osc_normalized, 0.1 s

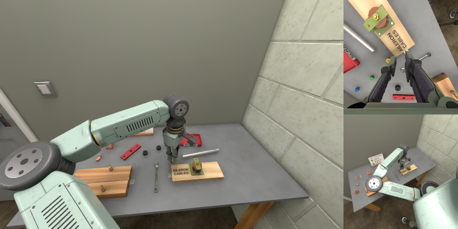R 614 -11 119, 0 0 -100, -85 53 0, 19. Base. Camera 247 0 549, 86 0 -51, 0 -100 0

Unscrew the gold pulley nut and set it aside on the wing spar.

[0.003, -0.065, 0.000, 0.003, 0.006, -0.302, 0.67, 0.000, 0.000, 0.000]
